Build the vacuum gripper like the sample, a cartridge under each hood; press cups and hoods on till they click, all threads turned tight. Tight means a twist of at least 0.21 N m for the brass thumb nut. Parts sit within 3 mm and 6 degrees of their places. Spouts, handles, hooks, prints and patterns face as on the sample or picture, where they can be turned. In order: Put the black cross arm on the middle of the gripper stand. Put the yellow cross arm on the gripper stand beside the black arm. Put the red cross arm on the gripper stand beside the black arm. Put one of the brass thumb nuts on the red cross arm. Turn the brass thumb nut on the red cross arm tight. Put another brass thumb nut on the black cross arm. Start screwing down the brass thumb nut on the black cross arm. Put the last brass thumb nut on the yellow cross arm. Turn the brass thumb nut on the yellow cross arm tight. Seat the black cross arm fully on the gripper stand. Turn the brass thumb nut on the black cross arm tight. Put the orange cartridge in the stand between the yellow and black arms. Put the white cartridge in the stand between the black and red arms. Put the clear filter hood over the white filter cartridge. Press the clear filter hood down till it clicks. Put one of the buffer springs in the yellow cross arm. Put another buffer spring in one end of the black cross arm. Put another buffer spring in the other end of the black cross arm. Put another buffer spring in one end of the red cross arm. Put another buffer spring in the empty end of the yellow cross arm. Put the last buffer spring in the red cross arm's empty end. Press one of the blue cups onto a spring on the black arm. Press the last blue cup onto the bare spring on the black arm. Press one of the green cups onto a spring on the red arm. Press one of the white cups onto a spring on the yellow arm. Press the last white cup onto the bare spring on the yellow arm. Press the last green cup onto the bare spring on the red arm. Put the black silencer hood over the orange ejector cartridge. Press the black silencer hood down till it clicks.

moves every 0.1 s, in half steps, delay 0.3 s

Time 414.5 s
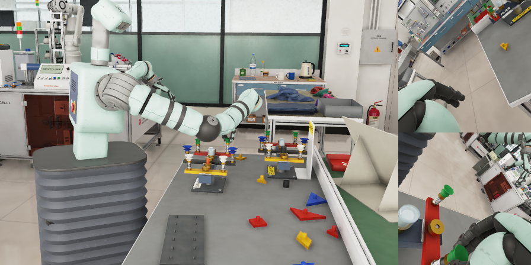C514 R533613671499600505433495574010t513528604i520551605m506550605e510584596 L458593770500600500403500478081t513510603i518411604m503410605e372586761

R498506498
hold
R500500496
hold
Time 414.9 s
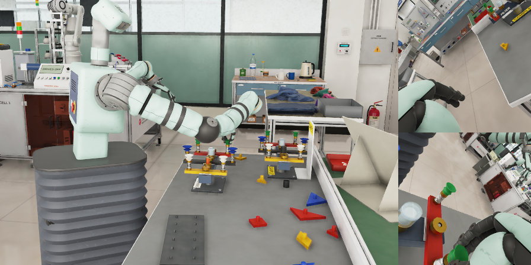C514 R533615671499600505433495574010t513528604i520551605m506550605e509585596 L458593770500600500403500478081t513510603i518411604m503410605e372586761

hold
R500504496t502520492i499490496m499488494
R500510496t503523491i498488496m498487493
R500514496
R500518496i498489496
